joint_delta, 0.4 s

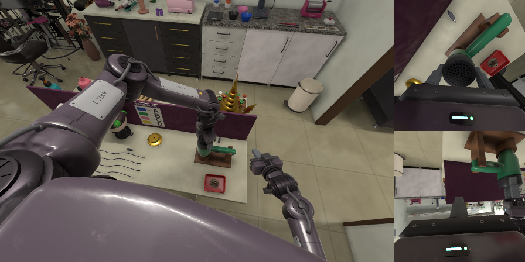R joints -13 17 -15 102 -17 -21 11, 512 -92 234, 75 44 -50, -51 86 0, 0. L joints 80 21 -120 72 -54 0 -75, 509 142 172, 0 0 -100, -62 -78 0, 74. Torso joints 945. Base. Camera 121 27 883, 51 21 -84, 38 -93 0

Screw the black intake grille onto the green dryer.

L540477423512549545238513 B500500500
